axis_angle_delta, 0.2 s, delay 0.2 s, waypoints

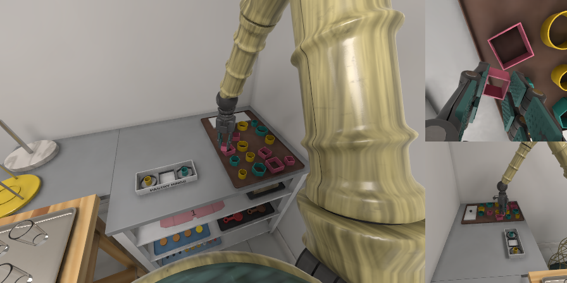R 656 -334 943, -2 0 -100, -63 -77 1, 29. Base. Head -24 41. Camera 127 -35 1478, 69 -31 -66, -41 -91 0

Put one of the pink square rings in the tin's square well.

position: -0.4 9.8 0.0; rotation: 0.02 -0.03 1.00 10.9; gripper: 2.5
base: 0.0 0.0 0.0
head: 0.5 0.0
